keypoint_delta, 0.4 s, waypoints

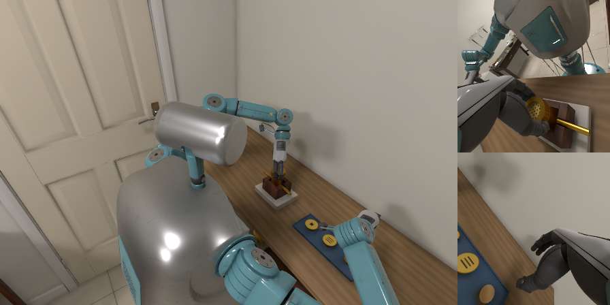R 402 709 524, 28 94 17, 66 -32 68, 65, tips 15 7 125, 21 87 125, 4 86 125. L 178 720 845, 1 100 0, 11 0 99, 51, tips 16 -14 124, 21 -79 125, 4 -81 125. Base. Camera 1676, -2 59 81, 100 3 0

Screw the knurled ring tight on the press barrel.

R500500500500500499500500499t500500500i500500500m500499500 L501500500540500457458500543t500469493i499521496m501514497 B500500500
